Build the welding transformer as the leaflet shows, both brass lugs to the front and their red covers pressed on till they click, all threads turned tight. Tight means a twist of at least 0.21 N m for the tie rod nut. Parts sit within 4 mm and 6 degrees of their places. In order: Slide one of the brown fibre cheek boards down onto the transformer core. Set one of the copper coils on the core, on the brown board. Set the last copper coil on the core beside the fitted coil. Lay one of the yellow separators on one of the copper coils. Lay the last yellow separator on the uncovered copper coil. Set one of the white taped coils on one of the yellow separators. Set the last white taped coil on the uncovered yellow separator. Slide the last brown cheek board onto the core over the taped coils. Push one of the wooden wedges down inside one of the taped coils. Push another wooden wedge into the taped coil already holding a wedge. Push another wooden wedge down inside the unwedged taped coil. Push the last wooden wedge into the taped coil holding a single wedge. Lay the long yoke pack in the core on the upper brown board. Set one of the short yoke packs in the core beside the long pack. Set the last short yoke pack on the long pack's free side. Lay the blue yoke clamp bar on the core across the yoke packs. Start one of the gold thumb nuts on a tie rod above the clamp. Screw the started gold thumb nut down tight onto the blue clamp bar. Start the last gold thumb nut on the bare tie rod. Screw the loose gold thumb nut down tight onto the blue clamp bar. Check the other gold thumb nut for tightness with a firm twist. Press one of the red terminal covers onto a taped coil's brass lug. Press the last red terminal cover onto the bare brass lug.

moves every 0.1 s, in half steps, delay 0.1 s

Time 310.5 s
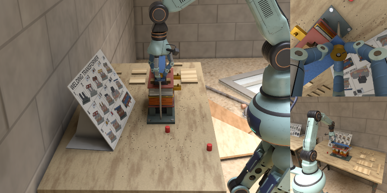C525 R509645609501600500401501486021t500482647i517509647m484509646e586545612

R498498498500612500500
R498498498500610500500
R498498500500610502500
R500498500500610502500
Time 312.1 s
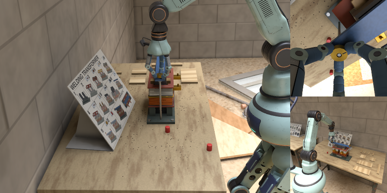C525 R509645609500600500596500529022t500483646i517510647m484510646e587545612

Rt500510496i485492492
hold
Rt500508497i488494494m511493495
Rt500503499i496498499m504498499
R502498498500490500500t500499500i501501500m499501500
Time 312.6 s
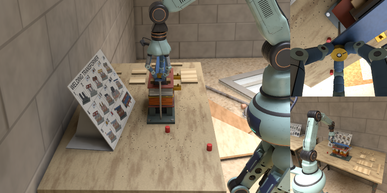C525 R509645609500600500596500528022t500482647i517510647m483510647e587545612

R502498498500452500500t500497500i502502500m497502500
R500500500500412500500t500495499i504502499m496502499
R500500500500394500500t500493499i505502499m495503500
R500500500502392500500t500495500i504501500m497501500
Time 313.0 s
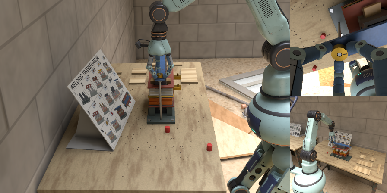C525 R509645608500600500567500574031t500477646i521513647m480512646e587545612

R500500500502392500500i502500500
R500500500500392500500
R500500500500392500500
R500500500500390500500
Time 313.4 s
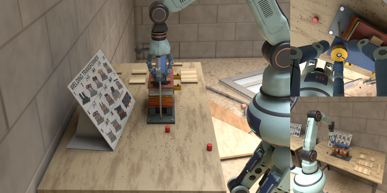C525 R509645608500600500491500600035t500474647i523513647m478513646e587545612

R500500500500390500500
R500500500500390500500i499500500
R500500500500390500500
R500500500500390500500
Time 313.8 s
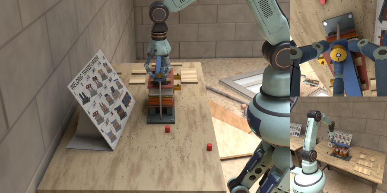C525 R509645608500600500420500561035t500474647i522513647m478513646e587545612

R500500500500390500500
R500500500500390500500
R500500500502392500500
R500500500502390502500
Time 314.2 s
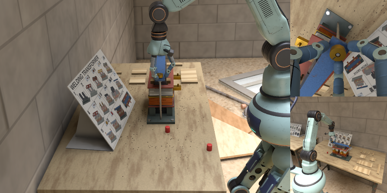C525 R509645608500600500402500482035t500474647i522513647m478513646e587545612

R500500500500390500500
R500500500500390500500
R498500500500392500500
R500500500500390500500
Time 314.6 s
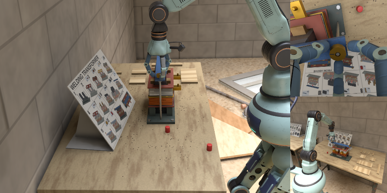C525 R509645608500600500447500415035t500474647i522513647m478513646e586545612

R500500500502390500500
R500500500502390502500
R500500500500390500500
R500500500500392500500
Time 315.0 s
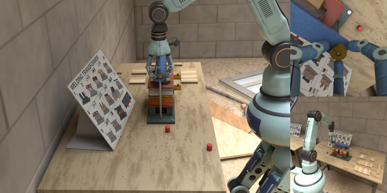C525 R509645608501600500527500404035t500474647i522513647m478513646e586545612

R500500500500390500500
R500500500500390500500
R500500500500390502500
R500500500500398502500
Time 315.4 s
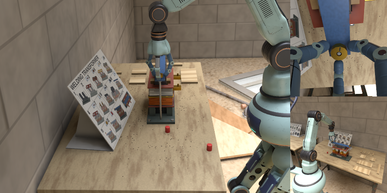C525 R509645608501600500584499446035t500474647i522513647m478513646e586545612

R500498500502438500500
R500500500502478500500
hold
hold
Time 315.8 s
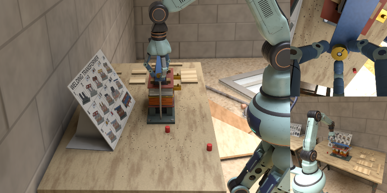C525 R509645608500600501598500482035t500474647i522513647m478513646e586545612

Rt500506500i495497500m505497500
Rt500502499i498499499m502499499
Rt500506498i493496497m507496498
R500500500500508500500t500505500i496497500m504498500
R500500500498546500500t500503501i501501501m502499501
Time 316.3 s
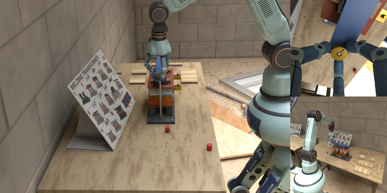C525 R509645608500600501598500481026t500479646i518511646m483510645e587545612

R500500500498586500500t500498501i500500501m499501501
R500500500500604500500t500502498i494498497m504497498
R500500500500608500500t500507496i488494494m509494495
R500500500500610500500t500509495i486493493m512492493
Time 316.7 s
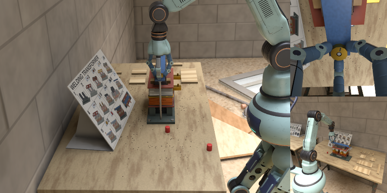C525 R509645608500600500568500426024t500480646i518510646m483510646e587545612

R500500500498610498500i488494494m511493494
R500498500498610498500
R500498500500612500500t500508497
R500498500500610500500
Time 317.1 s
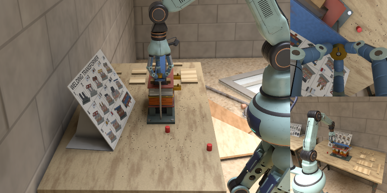C525 R509645608501600500491500400022t500481645i517509646m484509645e586545612

R502498500500608500500
R502498500500608500500
R502498498498610500500
R500498498498610500500
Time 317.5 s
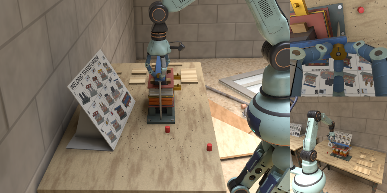C525 R509645609500600500421500439022t500481645i517509645m484509645e587545612

R500498498500610500500
R500498498500610500500
R500498498498610500500
R500498498498610500500
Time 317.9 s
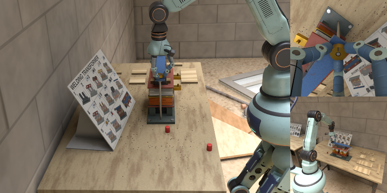C525 R509645609500600501400500507022t500480645i516509645m484509646e586545612

R499498496498610500500
R499498496500610500500
R499498496500610500500i491493495m512494494
R497498496498610500500
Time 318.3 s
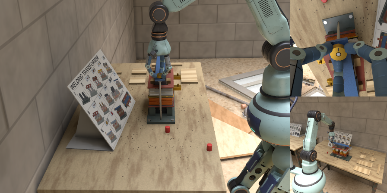C525 R509645609501600500447500585022t500481645i516510645m484509646e587545612

R498498498498608502500
R498498498500610502500
R498498498500610500500
R498498498500610500500
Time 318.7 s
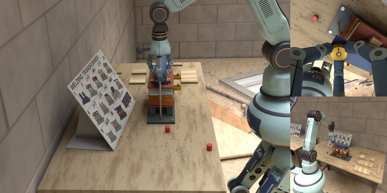C525 R509645609500600500516500599022t500481645i517509646m484510646e587545612

R498498498500610500500
R498498498498610500500
R496498501498602500500
R498498500500566500500i488494494
